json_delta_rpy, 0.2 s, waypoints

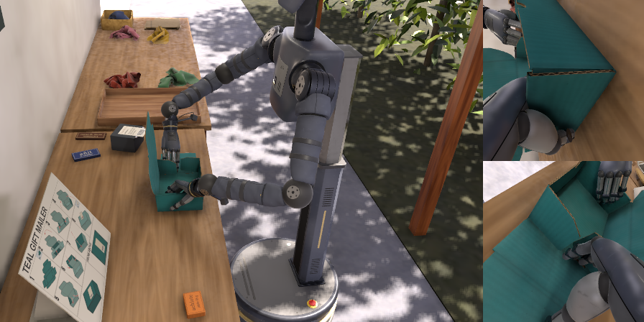R 491 -175 17, 6 -2 -100, -4 100 -3, 96, tips 15 -13 123, 20 100 126, 4 110 125, -12 107 122, -28 105 102. L 512 129 21, 66 0 -75, 2 100 1, 5, tips 12 -33 125, 21 -53 124, 4 -54 125, -12 -55 121, -27 -53 109. Base. Camera 566 1479 1062, -18 -83 -53, -98 19 5

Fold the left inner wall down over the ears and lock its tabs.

{"right": {"position": {"x": 3.4, "y": -6.5, "z": -10.1}, "rotation": {"roll": -2.4, "pitch": -0.1, "yaw": -1.0}, "grip": 0.90, "thumb": {"thumb_x": 0.0, "thumb_y": -0.2, "thumb_z": 0.5}, "index": {"index_x": -2.1, "index_y": -6.1, "index_z": 1.0}, "middle": {"middle_x": -3.2, "middle_y": -9.3, "middle_z": 2.0}, "ring": {"ring_x": 0.0, "ring_y": 0.2, "ring_z": 0.0}, "little": {"little_x": -0.5, "little_y": -0.4, "little_z": 0.0}}, "left": {"position": {"x": -1.9, "y": -1.9, "z": -6.0}, "rotation": {"roll": -0.3, "pitch": -0.3, "yaw": -0.5}, "grip": 0.00, "thumb": {"thumb_x": 2.9, "thumb_y": -13.4, "thumb_z": -4.1}, "index": {"index_x": -0.2, "index_y": 3.1, "index_z": -1.3}, "middle": {"middle_x": 0.1, "middle_y": 2.6, "middle_z": -1.5}, "ring": {"ring_x": 0.0, "ring_y": 0.2, "ring_z": -0.1}, "little": {"little_x": -0.1, "little_y": 0.6, "little_z": 0.4}}}
